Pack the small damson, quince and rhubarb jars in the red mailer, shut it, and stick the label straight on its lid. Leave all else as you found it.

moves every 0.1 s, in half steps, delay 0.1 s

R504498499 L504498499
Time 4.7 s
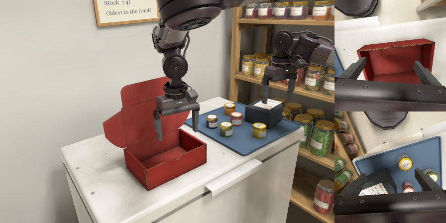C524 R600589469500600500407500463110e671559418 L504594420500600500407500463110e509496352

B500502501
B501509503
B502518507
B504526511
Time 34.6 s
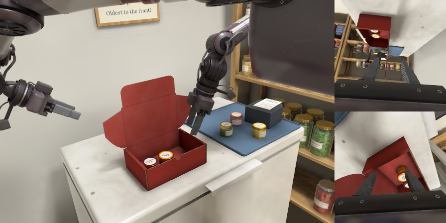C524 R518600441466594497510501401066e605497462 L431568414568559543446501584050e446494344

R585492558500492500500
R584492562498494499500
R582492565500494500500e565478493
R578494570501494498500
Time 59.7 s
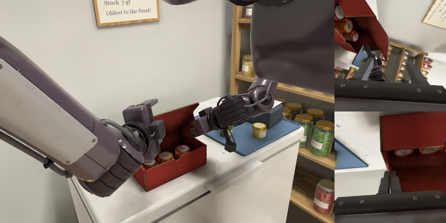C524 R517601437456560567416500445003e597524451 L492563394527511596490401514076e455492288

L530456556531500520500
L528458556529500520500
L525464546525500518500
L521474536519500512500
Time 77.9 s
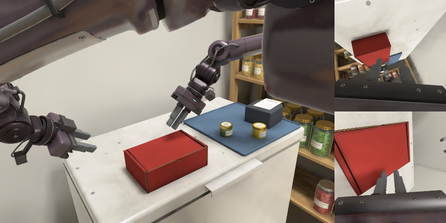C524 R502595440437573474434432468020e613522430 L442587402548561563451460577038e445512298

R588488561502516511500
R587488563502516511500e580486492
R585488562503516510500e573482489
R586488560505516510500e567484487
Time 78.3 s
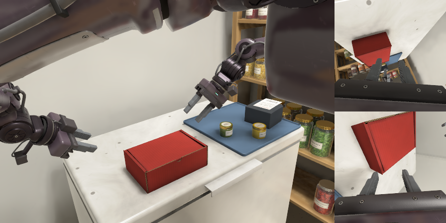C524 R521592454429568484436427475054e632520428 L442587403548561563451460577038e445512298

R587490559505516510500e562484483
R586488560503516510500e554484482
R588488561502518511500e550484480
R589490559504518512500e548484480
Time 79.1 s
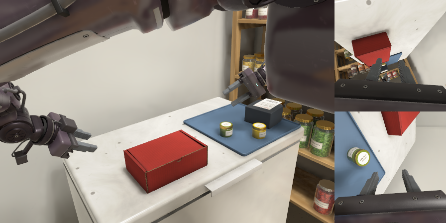C524 R560589480417554509445418486054e657511418 L442587403548561563451460577038e445512298

R598498541506522517500
R599500537506522517500
R601500534508524518500
R602502530509524521500
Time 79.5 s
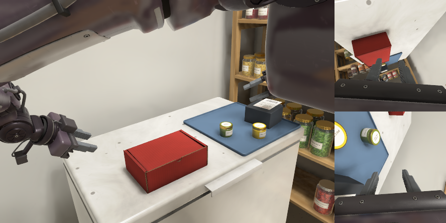C524 R579589488413544524453412490054e663510413 L442587403548561563451460577038e445512298

R602502526510524523500
R603504522510526523500
R604506518510528523500
R603506516510528523500
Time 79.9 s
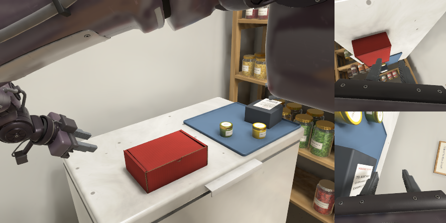C524 R603590494414527543466406491054e666513407 L442587403548561563451460577038e445512298

R603506516510526523500
R599508514510526523500
R582508510508522518500
R557504507506516513500
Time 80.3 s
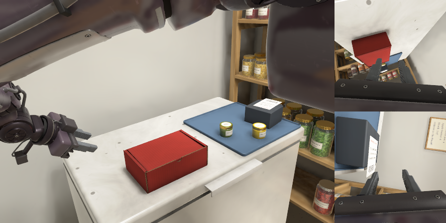C524 R627592498422508561481402489054e662530397 L442587403548561563451460577038e445512298

R526500504503508508500e485524490
hold
R499498497
hold
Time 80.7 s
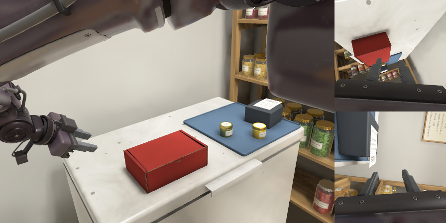C524 R630592498423505564484402488054e661533396 L442587403548561563451460577038e445512298

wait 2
R497496497
R495496496
R496496494
hold
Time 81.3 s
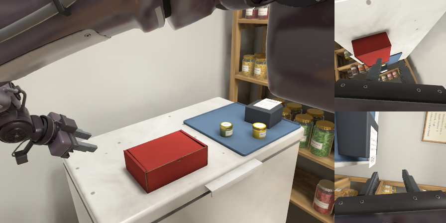C524 R630592498424505564484402488054e661532395 L442587403548561563451460577038e445512298

hold
hold
R495508502496504500500
R490518509490508503500
R485528516483514504500
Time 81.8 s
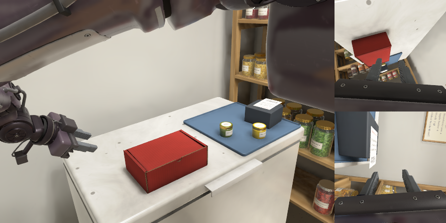C524 R629593499425506566484402491054e661533395 L442587403548561563451460577038e445512298

R482536519479516505500
R478538524480516503500
R475534527482514502500
R472526528487510501500
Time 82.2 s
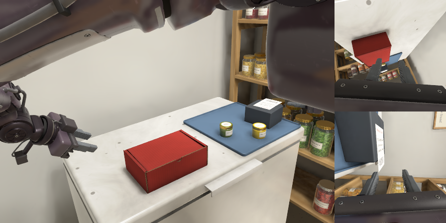C524 R625600503431513572487401505054e659534396 L442587403548561563451460577038e445512298

R472518530493506502500
R474510529497504501500
R478504524
R489502511
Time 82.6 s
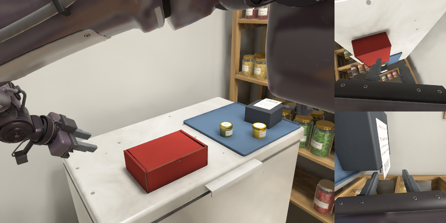C524 R619605511435517574489401513054e650538402 L442587403548561563451460577038e445512298

R497498501
hold
hold
hold
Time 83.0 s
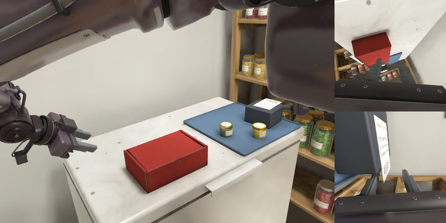C524 R618606512435517574489401513054e650538402 L442587403548561563451460577038e445512298

hold
R499498497500500500460
R499498497500500500460
R501498498500500500460
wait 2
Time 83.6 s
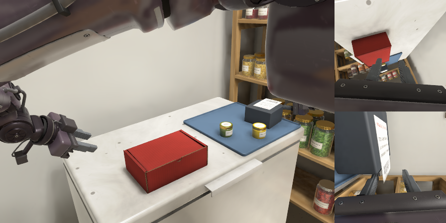C524 R618606512435517574489401513054e650538402 L442587403548561563451460577038e445512298

R500496496500500500460
R500496496500500500470
hold
R501498498
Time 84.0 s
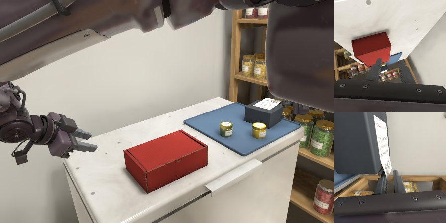C524 R618606512435517574489401513014e650538402 L442587403548561563451460577038e445512298

hold
hold
hold
R504488501
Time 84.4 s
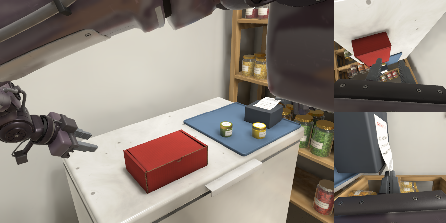C524 R618606512435517574489401513000e650538402 L442587403548561563451460577038e445512298

R513472511
R525454520
R525446518
R519442512503502497500
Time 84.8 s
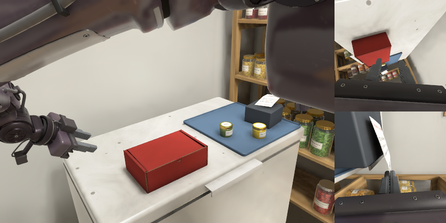C524 R621599515435517574489401513000e655533403 L442587403548561563451460577038e445512298

R507444503504502495500
R480454484506502496500
R447470461506502496500
R424486441506502496500
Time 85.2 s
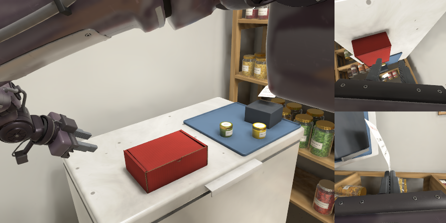C524 R620589514437517576486402510000e664527398 L442587403548561563451460577038e445512298

R415492436507502494500
R412498433507502494500e511498483
R412498433507502494500e505504487
R412498433506502496500e499514487
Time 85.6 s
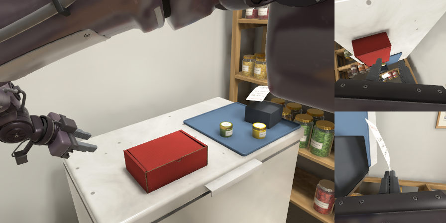C524 R603588502439516577482402507000e667526394 L442587403548561563451460577038e445512298

R412500433506502496500e490522486
R414500433506502496500e485530484
R413498435508502495500e480536484
R412498433507502494500
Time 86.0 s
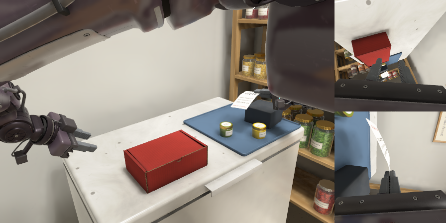C524 R584588488441515579478402503000e666529391 L442587403548561563451460577038e445512298

R412498433506502496500
R412498433506502496500
R413498435507502494500
R413500435507502494500e449548481
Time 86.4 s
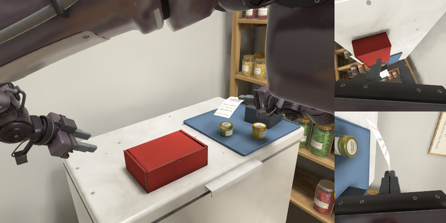C524 R564588474443514581474403498000e660539385 L442587403548561563451460577038e445512298

R414500433506502496500e443548481
R414498433506502496500e439548475
R413498435507502494500e432546470
R413500435507502494500e428542471
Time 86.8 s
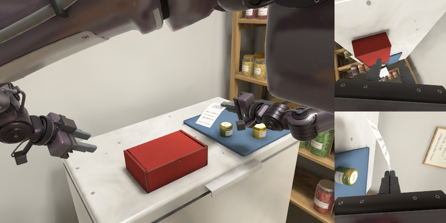C524 R542588457446512583469405494000e644552378 L442587403548561563451460577038e445512298

R414500433506502496500e424538469
R416500434506502496500e420534468
R416500434507502494500e417528466
R416498434507502494500e412520467
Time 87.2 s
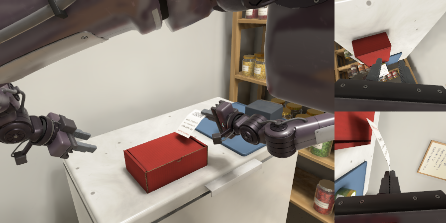C524 R522588443448510585465407490000e627560371 L442587402548561563451460577038e445512298

R416498434504502495500e410514466
R425498444504502495500e418508469
R443500457503502497500e434504477
R469498473503502499500
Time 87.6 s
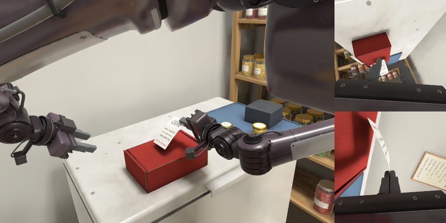C524 R506588431449509586461409487000e613562365 L442587402548561563451460577038e445512298

R492498488
hold
hold
hold
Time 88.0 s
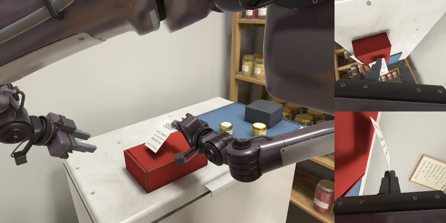C524 R501588428450509586461409486000e608562363 L442587403548561563451460577038e445512298

hold
hold
R504500500
R506502500
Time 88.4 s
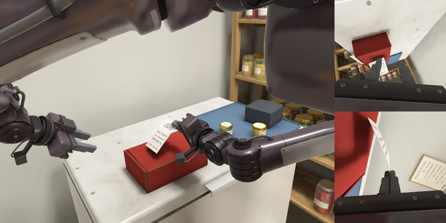C524 R501588428450509586461409487000e608562363 L442587402548561563451460577038e445512298

hold
hold
hold
R501516503508498495500
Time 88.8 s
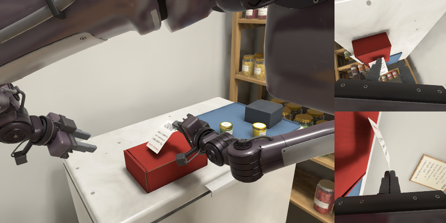C524 R502588428450509586461409487000e608562363 L442587403548561563451460577038e445512298

R502534505515496489500
R508542507521496484500
R512542507523496483500
R511538506521496484500
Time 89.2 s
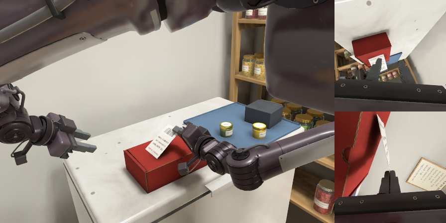C524 R503596429449503586453416474000e605562365 L442587402548561563451460577038e445512298

R507530503516496485500
R506520502513496488500
R506516502508498490500
R504508500504500495500
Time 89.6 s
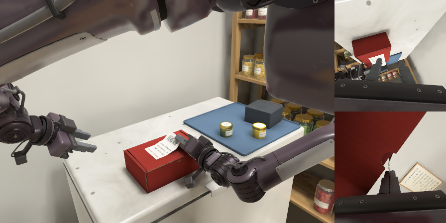C524 R503602430446498584446425463000e603561366 L442587402548561563451460577038e445512298

hold
hold
hold
hold
